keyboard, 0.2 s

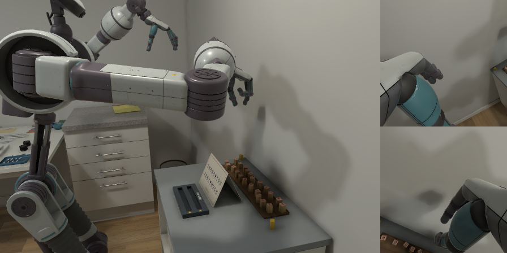R 208 264 1189, 4 100 -3, 99 -3 14, 10, tips 22 36 153, 23 80 155, 9 54 93. L -152 36 1560, 0 100 0, -97 0 -22, 119, tips 21 14 152, 30 -130 154, 6 -130 154. Base. Camera 619, -1 30 95, 100 3 0

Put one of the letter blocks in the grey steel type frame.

R> a25 f91 w12 q1
